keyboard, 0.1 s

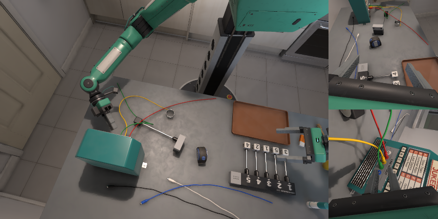R -204 772 271, 49 39 -78, 51 -85 -11, 22. L 448 653 171, -79 59 17, 37 24 90, 110. Base. Camera 1662, 3 91 42, 100 -3 0

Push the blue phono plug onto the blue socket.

R> d13 r5 s2 i1 e1 j2
